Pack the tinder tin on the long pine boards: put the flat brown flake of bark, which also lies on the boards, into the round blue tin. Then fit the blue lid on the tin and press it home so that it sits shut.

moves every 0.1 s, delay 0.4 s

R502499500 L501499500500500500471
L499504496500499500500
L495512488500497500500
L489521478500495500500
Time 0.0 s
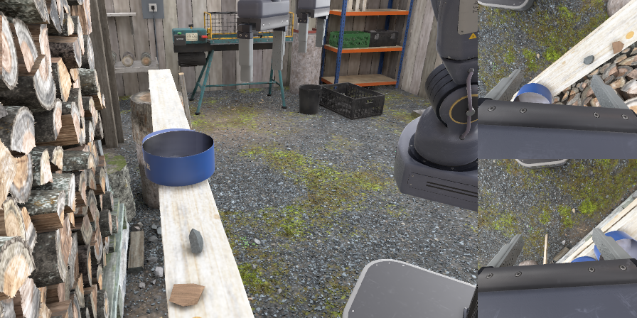C525 R548543515500600500447500415110e625480531 L510542427500600500447500415110e588476417

L485528471500493500500
R501500501 L482534466500491501500
L481536464500491501500
L481538463500490500500
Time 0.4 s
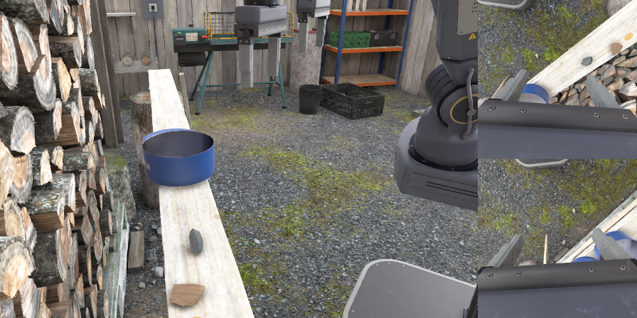C525 R548543515500600500447500415110e625480531 L507547423500600500450500413081e585477417

L480538462499490500500
L480538463499491501500
L481538464500491501500
L482539465500491501500
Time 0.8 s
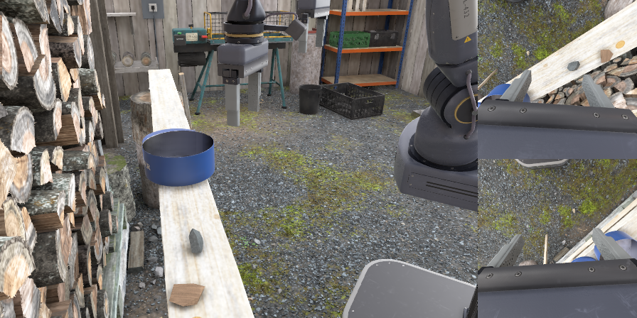C525 R548543515500600500447500415110e625480531 L500560410500600500461501408081e577481417

L481540465500490501500
L482541466500490501500
L482542467499491500500
L483544469499492500500
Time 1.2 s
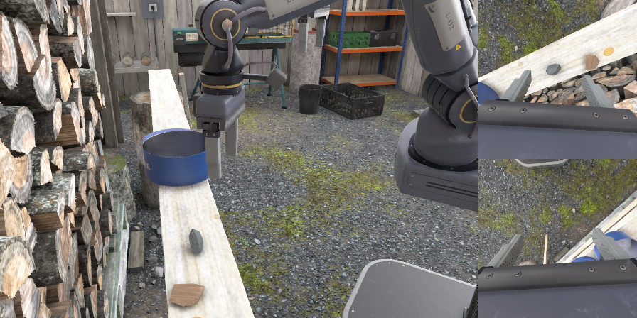C525 R548543515500600500447500415110e625480531 L491576395501600500474501404081e564490414

L485545472500492501500
L488544476500494501500
L491538482
L495529490
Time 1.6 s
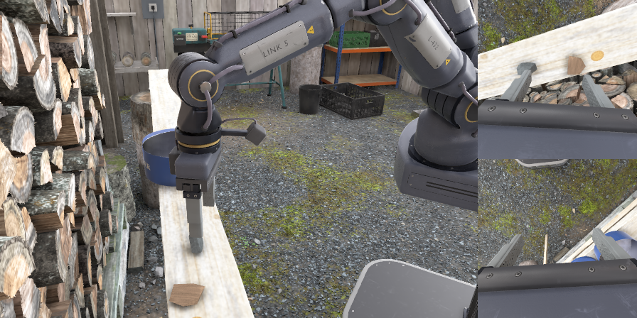C525 R548543515500600500447500415110e625480531 L483594380501600500487500401081e552505409

L498522496
L500512499
L501504500
hold
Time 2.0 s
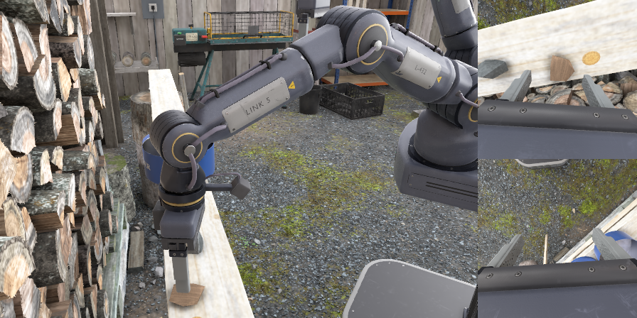C525 R548543515500600500447500415110e625480531 L477614371501600500494500400081e543525403

hold
R501499500
hold
L501498501
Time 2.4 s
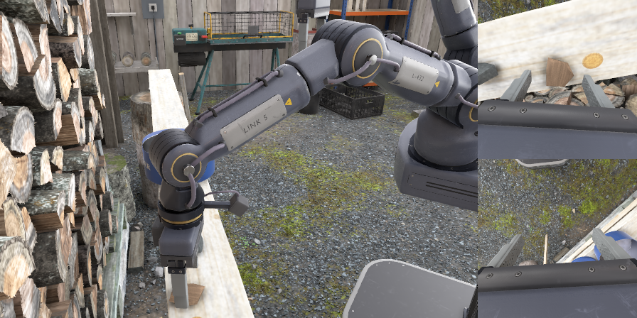C525 R548543515500600500447500415110e625480531 L477617370500600500493500400081e542527402

L502497501
hold
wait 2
L500506499
L500513497
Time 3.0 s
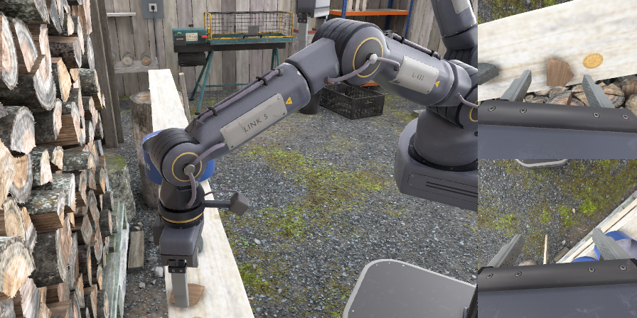C525 R548543515500600500447500415110e625480531 L477617371500600500493500400081e542527402

L500514497
L499510497
L500505499
hold
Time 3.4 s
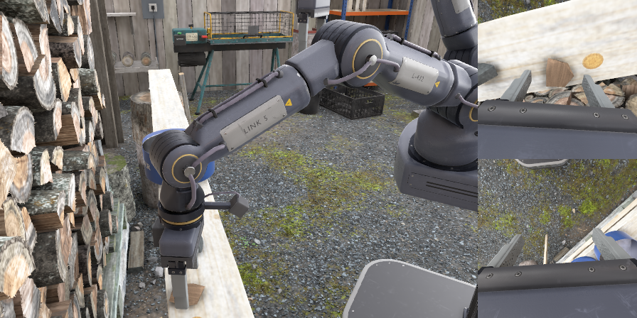C525 R548543515500600500447500415110e625480531 L477619370500600500493500400081e542527402

hold
L502499500500500500461
hold
L501499500
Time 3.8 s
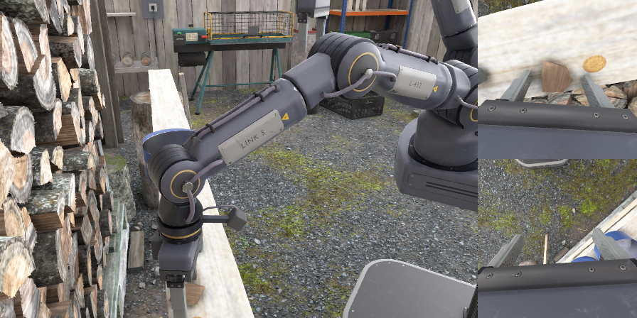C525 R548543515500600500447500415110e625480531 L477623369500600500493500400081e541532401

hold
hold
hold
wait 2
L502497501
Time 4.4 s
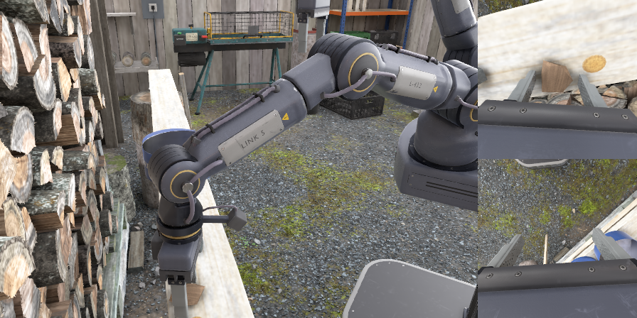C525 R548543515500600500447500415110e625480531 L477623369500600500493500400060e541532401

L501487502500500501492
L500475506
L498465515
L497462526
L495463538500501500500
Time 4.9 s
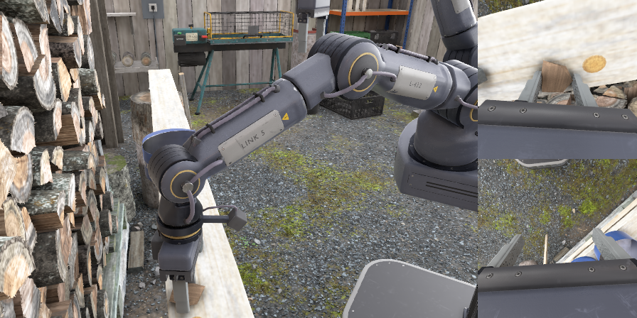C525 R548543515500600500447500415110e625480531 L477622369500600500493500400048e541531402

L494469546500501501500
L493475553500501501500
L492480554500501501500
L492484554500501501500
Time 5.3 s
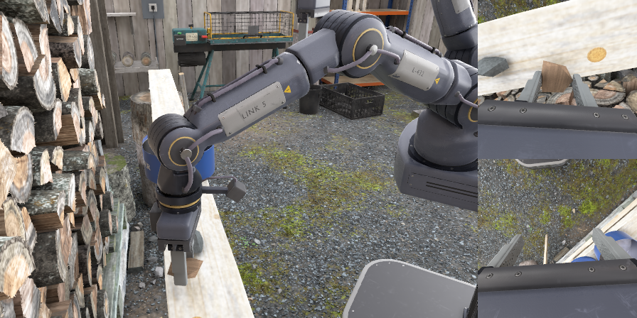C525 R548543515500600500447500415110e625480531 L476610375499600500493500400048e543522405

L492487555501501502500
L492489556
L492491558500502501500
L492493556500502501500
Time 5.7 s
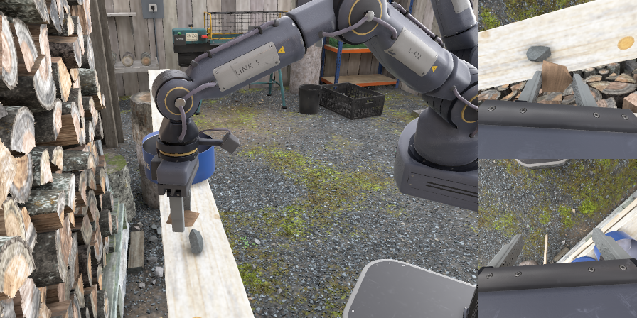C525 R548543515500600500447500415110e625480531 L472599398498600500492500400048e544510417

L492493556501501502500
L491494556501501502500
L491494557
L492496557500501501500
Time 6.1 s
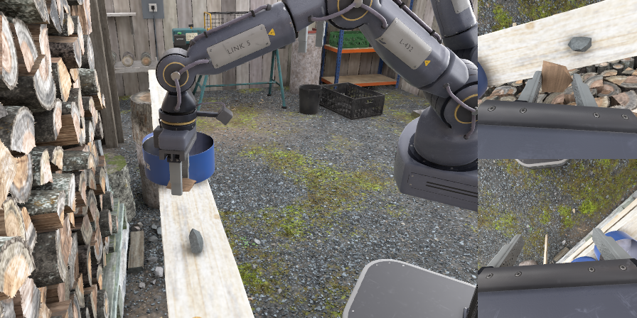C525 R548543515500600500447500415110e625480531 L469595422496600500490500401048e544507427

L492496557500501502500
L492497557500501502500
L492498556500501502500
L492500557
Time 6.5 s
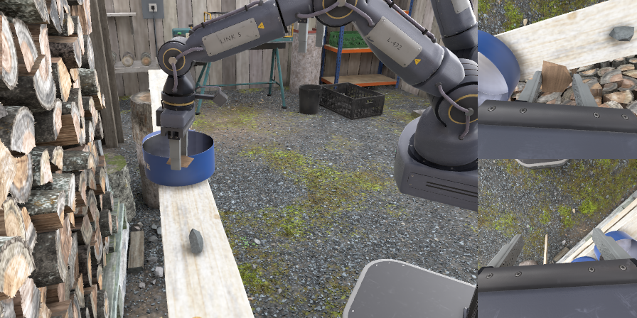C525 R548543515500600500447500415110e625480531 L465593442494600501489500401048e542508435

L492502556501501501500
L493505547501501501500
L495507537
L497509526
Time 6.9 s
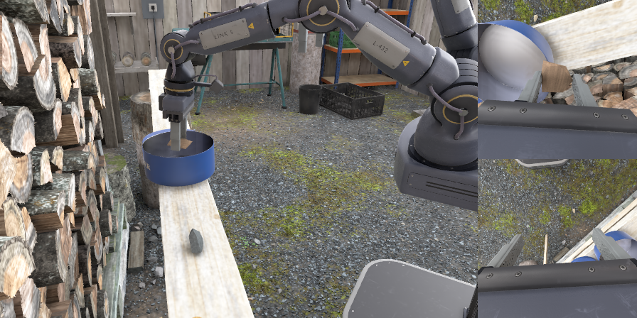C525 R548543515500600500447500415110e625480531 L462593466492600501487500401048e540512448

L499510516
L500506507
L501501502
hold
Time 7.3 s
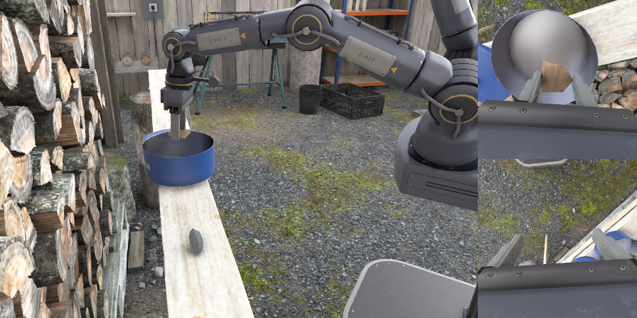C525 R548543515500600500447500415110e625480531 L458595488491600502486500401048e536525461

hold
hold
hold
L502499499
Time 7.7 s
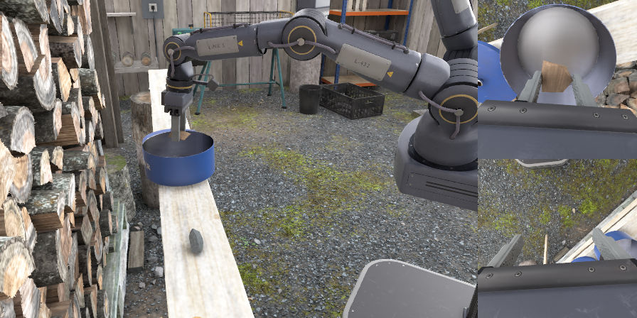C525 R548543515500600500447500415110e625480531 L458598490491600502486500401048e536527462

hold
hold
L502499500499500500500
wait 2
L501510500
L501522500
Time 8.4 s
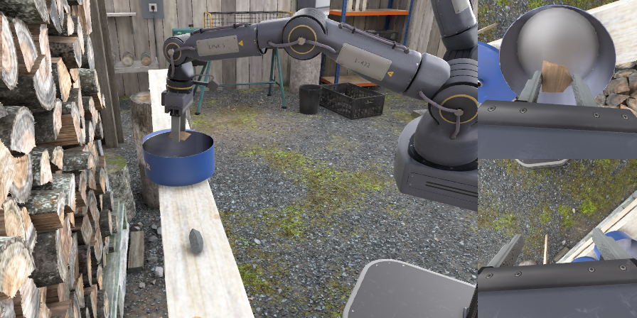C525 R548543515500600500447500415110e625480531 L458598490491600501486500401048e536527462

L501535500
L500540500
L500538500
L501530501
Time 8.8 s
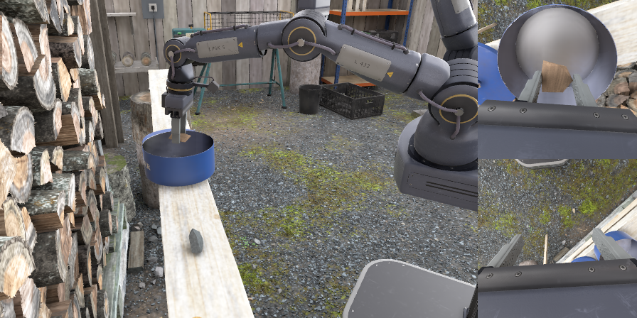C525 R548543515500600500447500415110e625480531 L458601490491600501486500401048e536528463

L501518501
L501511500
L501504500
hold
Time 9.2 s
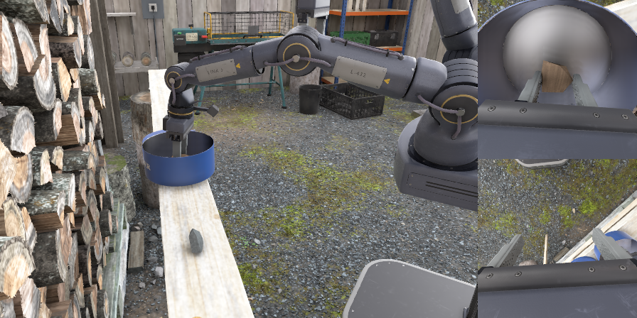C525 R548543515500600500447500415110e625480531 L457618490492600501486500401048e533537464

hold
hold
hold
L502498500500500500516
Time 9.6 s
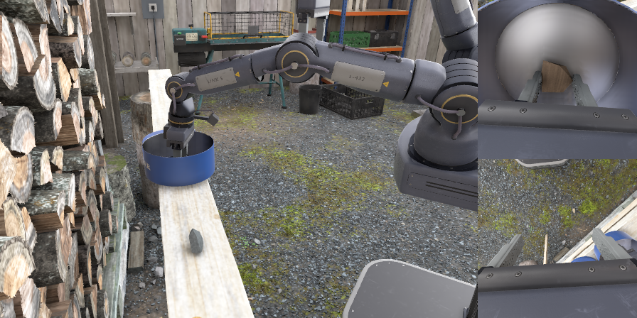C525 R548543515500600500447500415110e625480531 L457621490491600501486500401048e533540464

hold
hold
L501499500
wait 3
Le498503493
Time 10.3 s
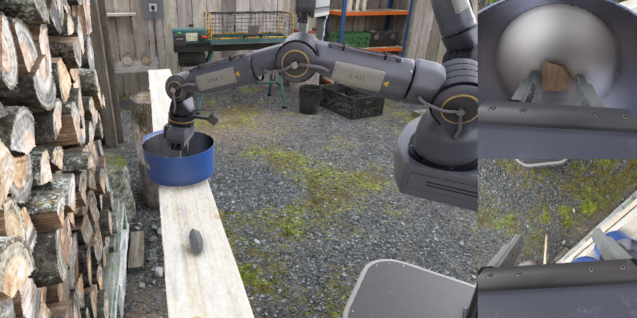C525 R548543515500600500447500415110e625480531 L457621490491600501486500401064e533539464

Le497505489
Le497506488
hold
Le498506491
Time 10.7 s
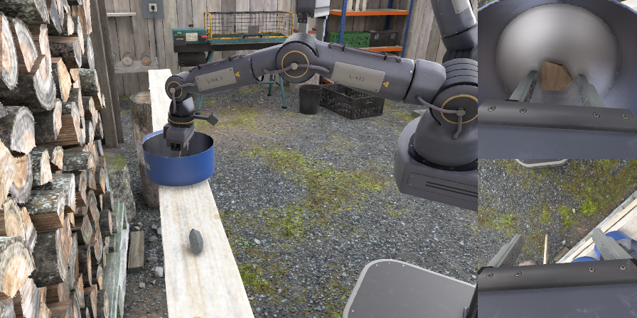C525 R548543515500600500447500415110e625480531 L457621490492600501486500401064e533540463

Le497508490
L502498500e498507489
L502488500e500499493
L501476502
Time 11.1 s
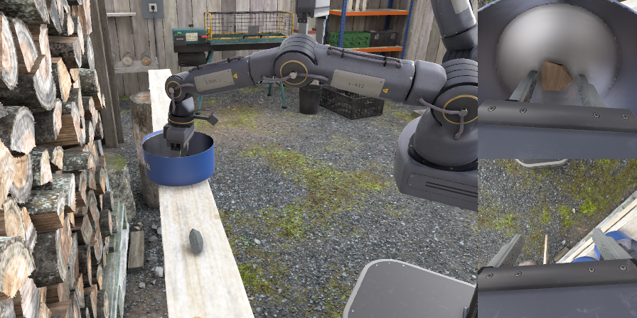C525 R548543515500600500447500415110e625480531 L457621490491600501486500401064e532541460

L500462505500500501500
L500455510501500502500
L496454519502501508500
L492459528502502515500
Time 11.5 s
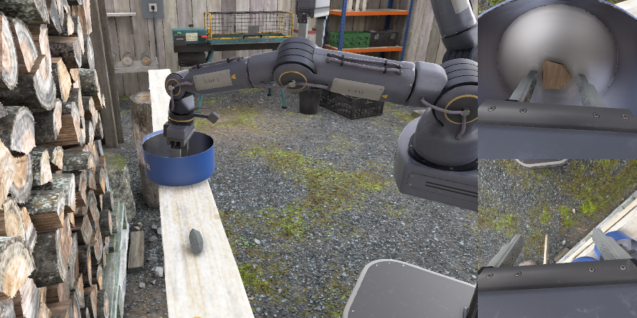C525 R548543515500600500447500415110e625480531 L457618490491600501486500401064e531542455

L490470539503503519500
L488481545503502520500
L487493548503502519500
L487497551504502520500
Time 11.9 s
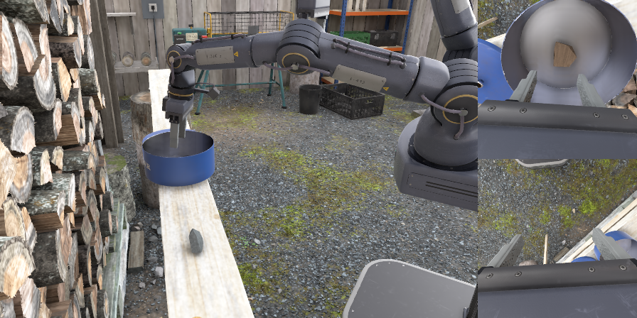C525 R548543515500600500447500415110e625480531 L455601496484599503485500401064e533533456

L487502549504502520500
L487504549504503520500
L488512547503503520500
L489518541503502519500
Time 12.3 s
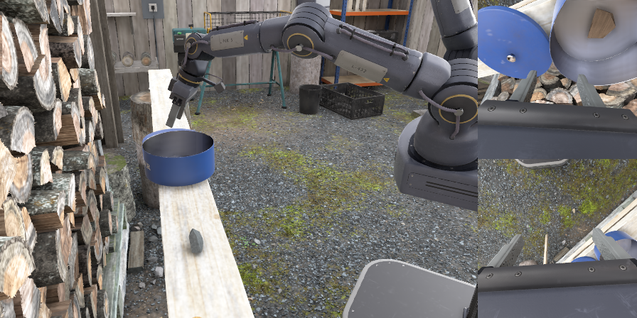C525 R548543515500600500447500415110e625480531 L449595517455589509482501402064e537526465

L492525531503502515500
L496528520502501510500e502532518
L498525509501500505500e502527511
L500519503e501520508
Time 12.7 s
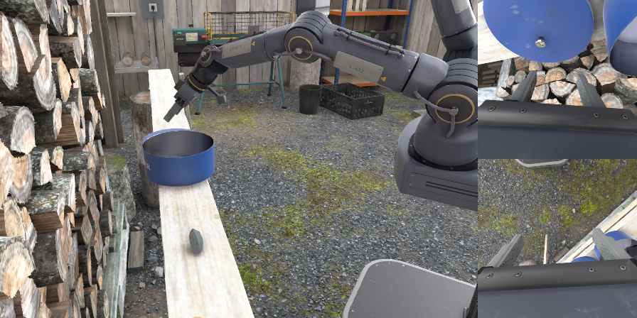C525 R548543515500600500447500415110e625480531 L444599536433572515478500402064e541533479

L501510500e499512502
Le498506499
L501500499
hold
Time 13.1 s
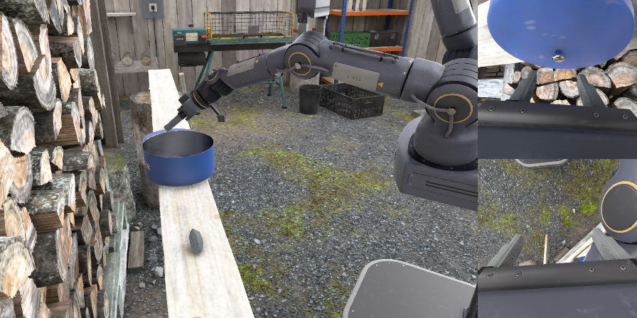C525 R548543515500600500447500415110e625480531 L443609542427566517477500403064e542542484

hold
L501505499500500500480
L501511500
L501513500
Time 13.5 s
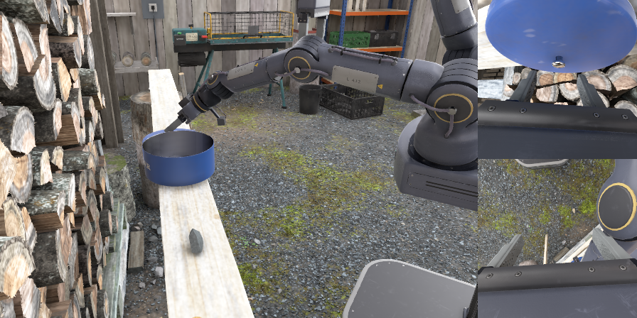C525 R548543515500600500447500415110e625480531 L443611542426566517477500403064e541544484

L502510500
hold
hold
L501499500
